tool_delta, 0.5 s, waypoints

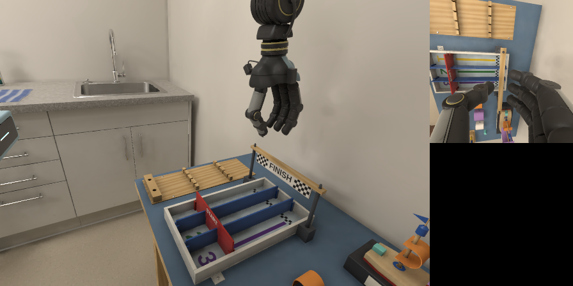R 161 187 534, 14 99 5, 86 -15 49, 27, tips 0 -27 176, 30 23 178, 0 24 178, -30 23 178. Camera 1217, 3 42 91, 100 -6 0

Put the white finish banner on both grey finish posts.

done
